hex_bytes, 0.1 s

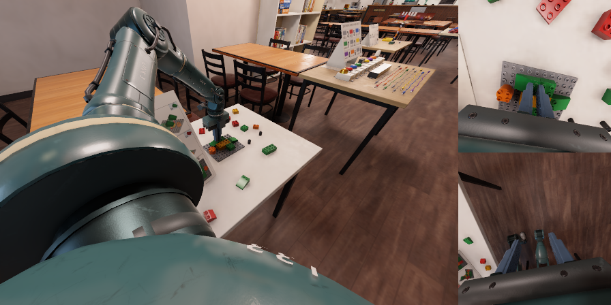R 413 163 76, 0 100 -1, 67 -1 -74, 54. L -54 462 586, 1 100 -1, 77 0 64, 8. Base. Head 50 44. Camera 504, 0 69 72, 100 0 0

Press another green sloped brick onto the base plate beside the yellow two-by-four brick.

80080080080080080082E800800800800800800D51800800800800800
